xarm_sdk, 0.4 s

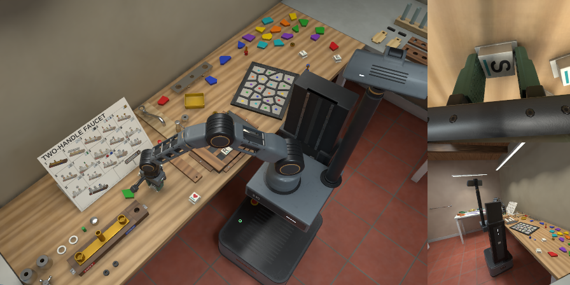R 387 -434 22, 1 1 -100, 10 -100 0, 38. Base. Camera 832 238 1419, -45 -35 -82, -60 80 -1
arm.set_servo_cartesian([387.2, -433.7, 21.7, -179.8, -0.5, 5.6])
arm.set_gripper_position(344)
base.move(0.0, 0.0, 0.0)

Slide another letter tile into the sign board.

arm.set_gripper_position(200)
